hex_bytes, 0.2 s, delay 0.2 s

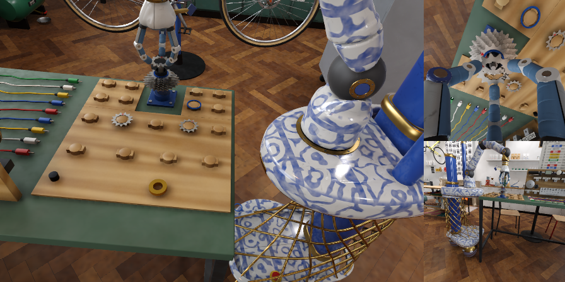R -110 398 706, 0 100 -1, -6 -1 -100, 43, tips 0 -29 147, 26 15 147, -26 15 147. Base. Camera 1401, 5 71 70, 100 -8 0

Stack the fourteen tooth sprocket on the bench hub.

7FA805808800800800CC9800800800800800800800800800800800800
